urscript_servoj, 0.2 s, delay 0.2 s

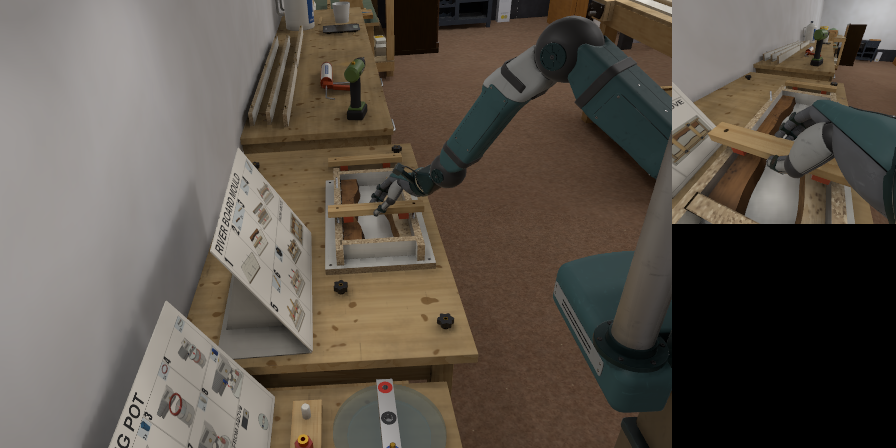R joints -41 48 100 -21 54, 547 468 62, 0 64 -77, 100 0 0, 26, tips 15 27 124, 24 68 125, 7 68 125. Torso joints 714. Base. Camera -554 534 732, 84 3 -54, -1 -100 -7
servoj([-0.7125, 0.8411, 1.7534, -0.3647, 0.9510])
rq_move(185)
set_thumb([0.015, 0.027, 0.124])
set_index([0.024, 0.068, 0.125])
set_middle([0.007, 0.068, 0.125])
set_torso([0.714])
set_base([0.000, 0.000, 0.0000])

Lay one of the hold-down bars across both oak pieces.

servoj([-0.7128, 0.8529, 1.7499, -0.3740, 0.9513])
rq_move(224)
set_thumb([0.018, 0.052, 0.116])
set_index([0.023, 0.057, 0.122])
set_middle([0.006, 0.054, 0.120])
set_base([0.000, 0.000, 0.0002])
